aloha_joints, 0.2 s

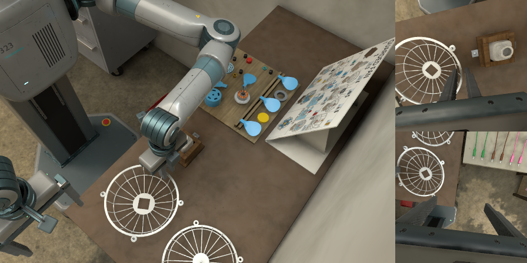R joints 102 52 -82 118 -75 102 -112, 508 -269 237, 0 0 -100, 0 -100 0, 128. L joints 82 20 -82 103 84 -97 79, 563 28 74, 0 0 -100, 5 100 0, 20. Torso joints 658. Base. Camera 841 -210 952, -29 40 -87, 78 63 3
[1.434, 0.350, -1.437, 1.798, 1.462, -1.685, 1.380, 0.16, 1.787, 0.914, -1.429, 2.057, -1.305, 1.782, -1.961, 1.00, 0.658, 0.000, 0.000, 0.000]

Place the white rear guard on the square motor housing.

[1.409, 0.350, -1.452, 1.801, 1.427, -1.667, 1.378, 0.16, 1.787, 0.914, -1.429, 2.058, -1.304, 1.782, -1.960, 1.00, 0.658, 0.000, 0.000, 0.000]
